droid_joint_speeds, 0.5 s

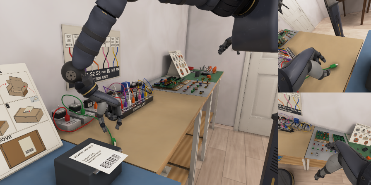R joints 86 82 -90 117 99 -46 14, 466 -274 290, -13 32 -94, 92 39 0, 96, tips 15 -12 123, 21 106 124, 4 106 125, -13 107 122, -28 104 102. L joints -45 96 -30 65 -14 69 28, 140 606 53, -17 -2 -99, -9 100 0, 16, tips 15 -25 125, 15 -68 125, 6 -43 74, -10 -40 66, -21 -39 59. Torso joints 813. Base. Camera -440 760 335, 88 -39 -25, -40 -92 2

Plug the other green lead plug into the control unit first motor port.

[0.00, -0.01, 0.00, -0.01, 0.00, 0.00, -0.01, 0.00, 0.000, 0.000, 0.000, 0.000, 0.000, 0.000, 0.000, 0.000, 0.000, 0.000, 0.000, 0.000, 0.000, 0.000, 0.000, 0.89, -0.67, 0.35, -0.35, -1.66, 0.82, 0.98, 0.83, 0.000, 0.000, 0.000, 0.000, 0.000, 0.000, 0.000, 0.000, 0.000, 0.000, 0.000, 0.000, 0.000, 0.000, 0.000, 0.000, 0.000, 0.000, 0.000]
